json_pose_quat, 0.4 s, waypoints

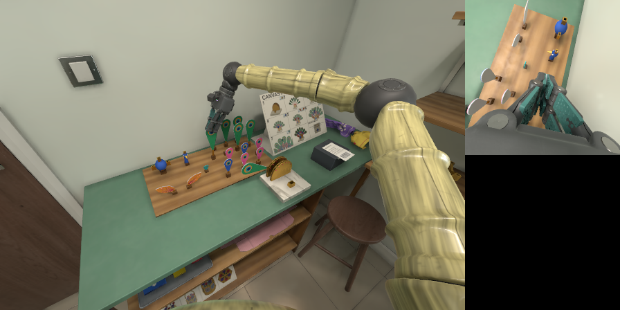R 835 85 182, -22 40 -89, 87 49 1, 2. Base. Head 0 39. Camera 136 0 597, 78 0 -63, 0 -100 0
{"arm": {"position": [0.835, 0.085, 0.182], "rotation": [0.204, -0.488, -0.840, -0.122], "gripper": 0.002}, "base": [0.000, 0.000, 0.000], "head": [-0.002, 0.679]}

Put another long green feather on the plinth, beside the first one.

{"arm": {"position": [0.807, 0.071, 0.261], "rotation": [0.159, -0.494, -0.850, -0.094], "gripper": 0.000}}
